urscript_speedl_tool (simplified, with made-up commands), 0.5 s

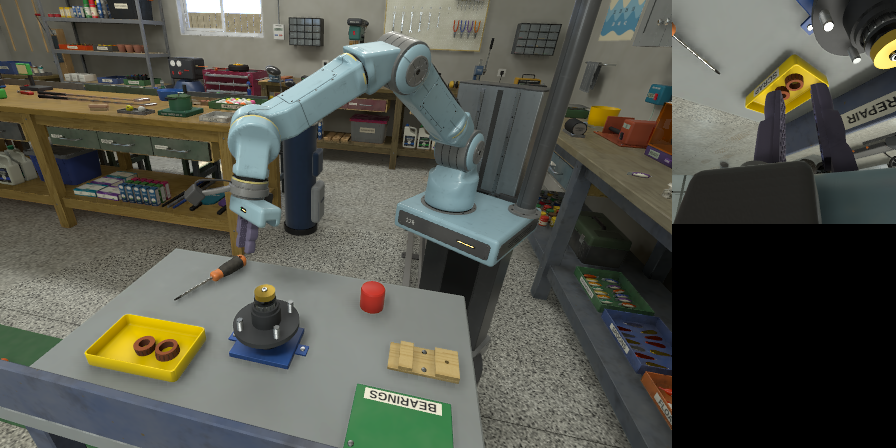R -161 335 567, -15 97 -19, 68 -4 -73, 20. Camera 505, 1 46 89, 100 -3 0

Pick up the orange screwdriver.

speedl(in_tool([0.062, -0.215, 0.038, -0.07, -0.54, -0.18]), a=5)
rq_move(76)
